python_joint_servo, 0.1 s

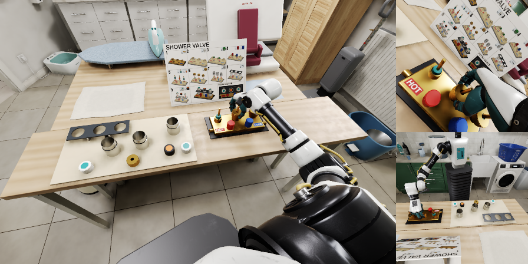R joints 10 50 95 45 -65 8, 491 -493 64, 0 0 -100, 100 -6 0, 37, tips 15 22 124, 25 74 125, 6 74 125, -10 40 60, -21 40 54. Torso joints 335. Base. Camera 80 -43 630, 54 -32 -78, -48 -88 2
arm.servo_j([0.181, 0.868, 1.660, 0.789, -1.127, 0.137])
arm.gripper.move(0.037)
arm.move_thumb(0.015, 0.022, 0.124)
arm.move_index(0.025, 0.074, 0.125)
arm.move_middle(0.006, 0.074, 0.125)
arm.move_ring(-0.010, 0.040, 0.060)
arm.move_little(-0.021, 0.040, 0.054)
torso.move(0.335)
base.move(0.000, 0.000, 0.000)

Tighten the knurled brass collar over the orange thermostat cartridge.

arm.servo_j([0.220, 0.706, 1.691, 0.356, -1.307, 0.608])
arm.gripper.move(0.023)
arm.move_thumb(0.017, 0.044, 0.118)
arm.move_index(0.023, 0.062, 0.122)
arm.move_middle(0.006, 0.060, 0.121)
arm.move_ring(-0.010, 0.041, 0.057)
arm.move_little(-0.021, 0.041, 0.052)
